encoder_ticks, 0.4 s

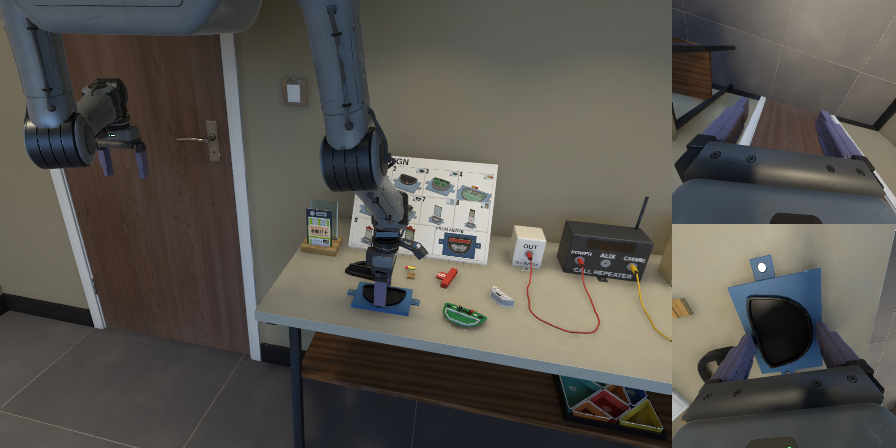R joints -6 9 4 64 -18 -56 -77, 319 -329 789, 0 0 -100, -100 1 0, 85. L joints -9 -5 26 110 0 -99 -20, 340 391 1032, 0 0 -100, -9 100 0, 94. Torso joints 708. Base. Camera -613 -436 1416, 88 22 -43, 25 -97 1
1976,2155,2089,2772,1846,1405,1168,85,1944,1996,2340,3297,2044,918,1817,94,708,0,0,2048

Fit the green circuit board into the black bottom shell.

1927,2113,2213,2916,1820,1297,1264,49,1944,1996,2340,3297,2044,918,1817,94,708,0,0,2048
